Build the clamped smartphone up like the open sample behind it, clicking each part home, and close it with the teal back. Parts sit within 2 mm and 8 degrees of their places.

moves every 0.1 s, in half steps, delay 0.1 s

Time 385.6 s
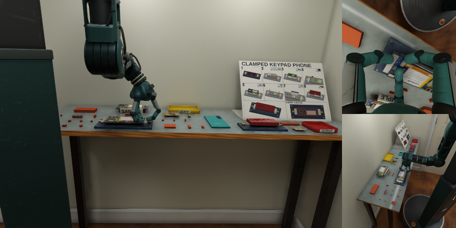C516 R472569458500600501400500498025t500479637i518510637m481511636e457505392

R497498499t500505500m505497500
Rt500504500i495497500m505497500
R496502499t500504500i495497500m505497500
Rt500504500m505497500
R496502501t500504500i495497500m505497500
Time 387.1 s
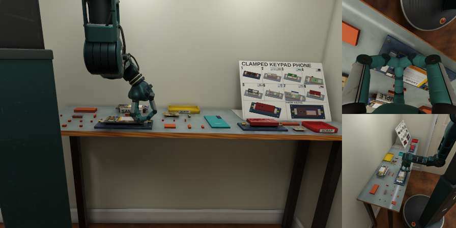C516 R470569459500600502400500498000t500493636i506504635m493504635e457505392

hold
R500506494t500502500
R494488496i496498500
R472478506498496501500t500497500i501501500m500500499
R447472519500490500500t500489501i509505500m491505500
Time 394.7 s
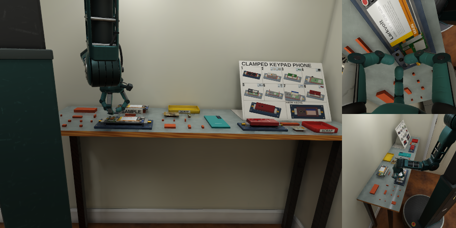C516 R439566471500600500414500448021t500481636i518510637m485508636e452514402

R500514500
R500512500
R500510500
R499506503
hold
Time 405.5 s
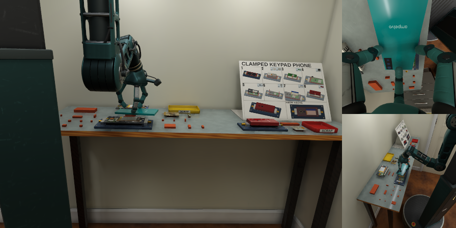C516 R456556465483599502440491420063t500455652i540523652m475514649e457515386

R461512493501484504500
R482514496i483491495m501500499
R493508498499498503500
hold
Ri483492496
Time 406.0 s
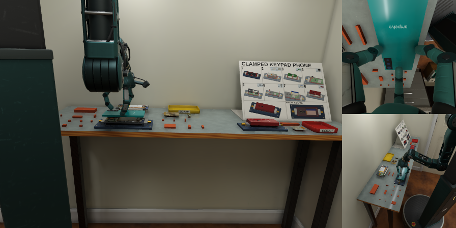C516 R446558463481598500453490412063t500455652i540523652m476514648e458515384

hold
R503506501i484492496m498501500
R503514501502500499500t500512498i484492496m498501501
R503520501i484493497
R502516499i484493497
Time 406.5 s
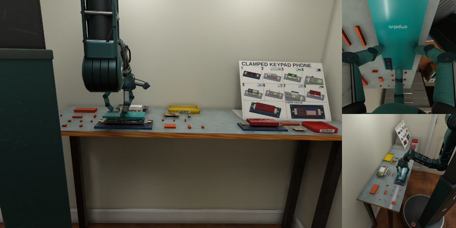C516 R447560463481598500453491412064t500454652i540523652m475515649e458515384

R502512499502502499500i484493496
R502512499t500513498i483492496m501499500
R500508500t500513497i483492495
R500504500i483492495
Rt500514497i482492495m501499499
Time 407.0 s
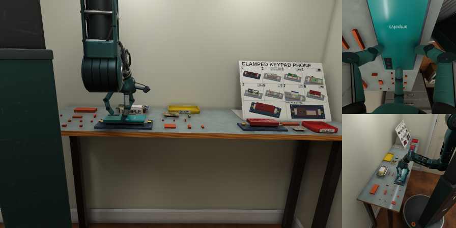C516 R447563463481598501452492413064t500455652i540523652m475514649e458515382

R500500500i482492495
Ri482492495
Rt500513497i483492496
R498500501500504500500i483493496m499501500
Ri483493496
R498504501t500512498i483493496m498501501
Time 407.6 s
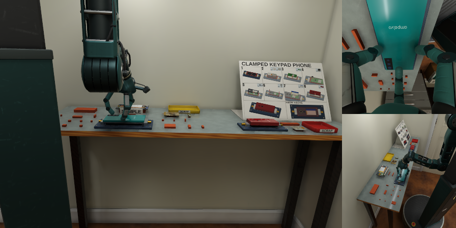C516 R447563463481598501452492413063t500455652i540523652m476514648e458515382

R500504500i484493497
Ri484493497
R502502499i484493496
R503502501i483493496m501500500
Rt500506499i491496499
Rt500501500i500500501m500500499
R500500500t500499501i501501501m499501502
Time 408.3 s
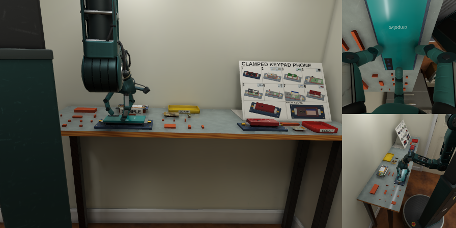C516 R447563463481598501451491413064t500454652i540523652m475515649e458515382

Rt500498501i502501501m498501503
Rt500497501i503502501m497502503
Rt500496500i504502500
Rt500493500i506504500m490506501
Rt500493500m487507501
Ri502501500m487508501
Rt500500499i499500500m491505500
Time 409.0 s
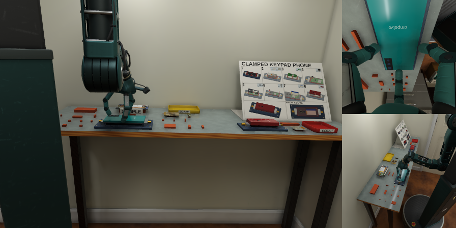C516 R447563463481598501451492413083t500447653i546527652m463521653e458515382

Rt500502500m494503500
hold
hold
R500492500
R500484500t500503500i498499500m502499500
R503486501499500498500t500508499i493496499m507496497
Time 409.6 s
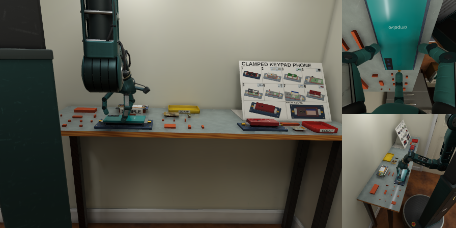C516 R447563463481598501451492413087t500448653i545526652m456525653e458515382

R505494502501500496500t500512493i490494494m510494492
R504500501500500494500t500512490i490494491m510494489
R504502501500500494500t500511487i490494487m510494487
R504502501500500494500t500512491i494497497m504497498
R506502500500500494500t500514496i483490494m516491494
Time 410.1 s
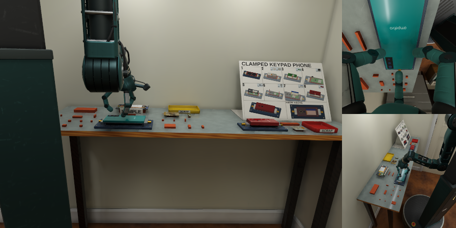C516 R448561463485599501450493413057t500463643i532519644m469518642e458515383

R506500500498500494500t500498502i498499496m502499497
R505500502498500494500t500495500
R505500502501500496500t500494498i504502497m495503498
R504502501501500496500t500502496i500500498m499501499
R506502498500500494500t500502498i500500499m499500500
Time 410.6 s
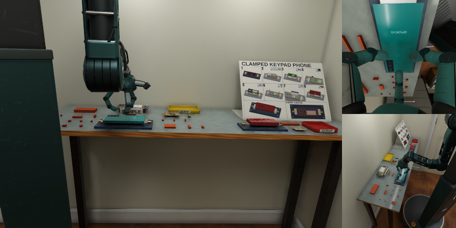C516 R450562463490600500450495413046t500467639i527515637m474515637e458515384

R506500500500500494500t500502499
R504500501500500494500
R504502501500500494500
R504502501500498494500
R506500500
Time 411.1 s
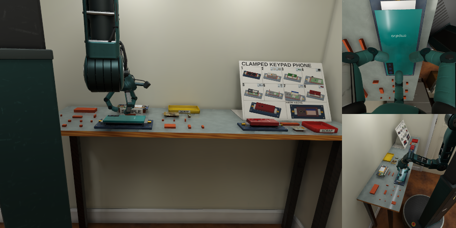C516 R451562463496600500450498413044t500470637i526515636m474515637e458515384

R506500500501500496500
R506504500500500494500
R503516501
R501528502
R500530500
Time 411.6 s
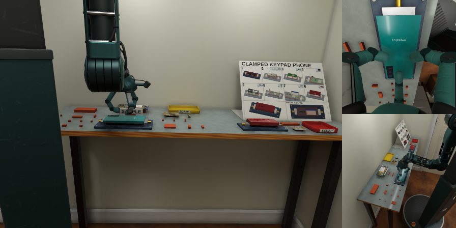C516 R453563463500600500451500413044t500470637i526515636m474515637e458515384

R501524497
R501520497
R499518498
R499522496i500500501
R499528496
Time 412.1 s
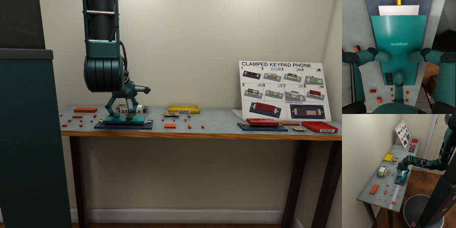C516 R453568463500600501451501413044t500470636i526515635m474515635e458515384

R501528496
R501528496
Rt500503500i497498500m503498500
Rt500506499i493496499m507496499
R501522496t500507499i492495498m508495498
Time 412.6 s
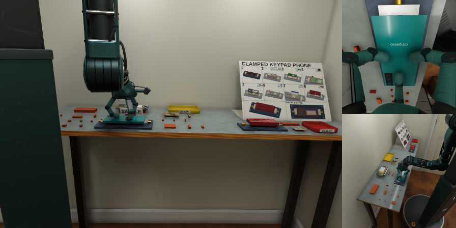C516 R453569463500600502451502413045t500470635i527515634m474515634e458515383

R501508496t500503500i495497500m505497500
R501488496t500497503i502501503m498501503
R501462496t500493503i507504504m493504504
R500440500t500495502
R500434500t500494505i509505508m491505508
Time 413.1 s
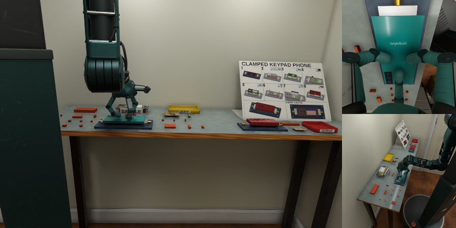C516 R453566463500600500451500413038t500471635i523513635m477513635e459515383

R500436500t500491512i510506514m489506514
R499436503t500486515i514508515m486508515
R499436503t500483511i515509510m485509510
R501434502t500482505i515509504m485509504
R501436502t500482502i515509501m485509501
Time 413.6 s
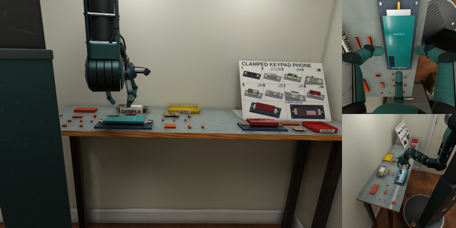C516 R453549463500600501451501413076t500455651i541523651m459524652e458515388

R501450502t500480500i516509500m484509500
R500466500t500481500i516509500m484509500
R500482500t500481500i516509500m484509500
Rt500485500i514508500m487508500
Rt500490499
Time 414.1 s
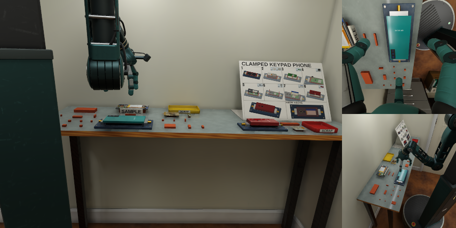C516 R453537463500600500451500413133t500425653i565537653m435537653e456515394

hold
Rt500499500
hold
hold
Rt500501500
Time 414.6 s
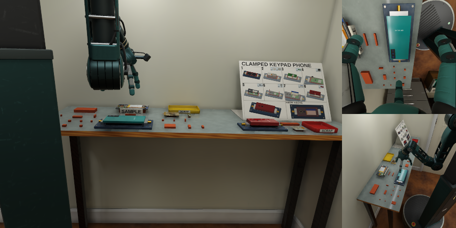C516 R453537463500600500451500413148t500415652i574542653m427542653e456515394

hold
hold
hold
hold
hold
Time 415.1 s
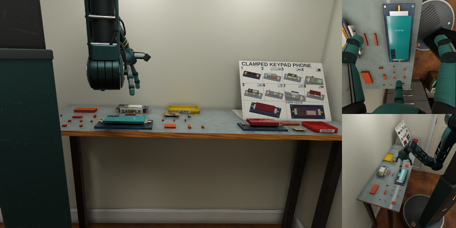C516 R453537463500600500451500413148t500416652i574542653m427542653e456515394

hold
hold
hold
hold
hold
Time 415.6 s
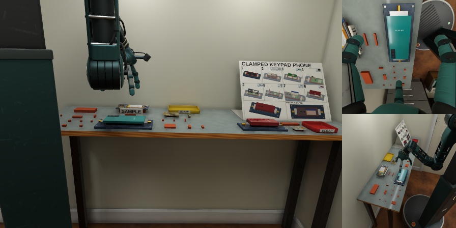C516 R453537463500600500451500413148t500416652i574542653m427542653e456515394

done
